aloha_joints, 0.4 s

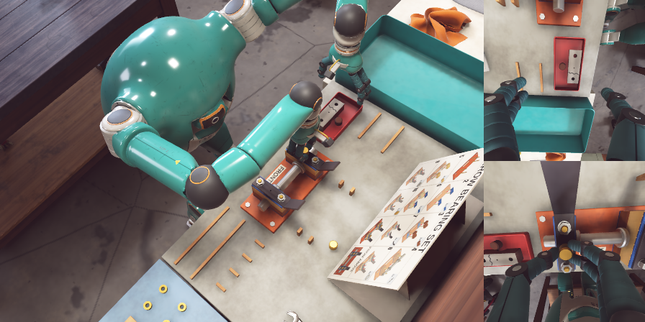R joints 131 36 -76 96 -73 91 1, 434 53 103, 0 1 -100, -4 -100 -1, 11, tips 0 -15 145, 12 13 146, -12 13 146. L joints 138 87 -83 117 -62 97 -121, 420 237 175, -1 0 -100, -100 4 1, 115, tips 0 66 145, 12 -65 147, -12 -65 147. Torso joints 366. Base. Camera 816 -483 1209, -39 32 -86, 76 64 -11
[2.413, 1.518, -1.445, 2.042, -1.085, 1.700, -2.114, 0.91, 0.000, 0.066, 0.145, 0.012, -0.065, 0.147, -0.012, -0.065, 0.147, 2.291, 0.636, -1.331, 1.677, -1.282, 1.583, 0.019, 0.09, 0.000, -0.015, 0.145, 0.012, 0.013, 0.146, -0.012, 0.013, 0.146, 0.366, 0.000, 0.000, 0.000]

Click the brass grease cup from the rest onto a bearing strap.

[2.414, 1.518, -1.444, 2.042, -1.084, 1.700, -2.114, 0.91, 0.000, 0.067, 0.145, 0.012, -0.066, 0.146, -0.012, -0.066, 0.147, 2.295, 0.635, -1.327, 1.672, -1.275, 1.590, 0.019, 0.00, 0.000, -0.012, 0.144, 0.012, 0.011, 0.146, -0.012, 0.012, 0.146, 0.367, 0.000, 0.000, 0.000]
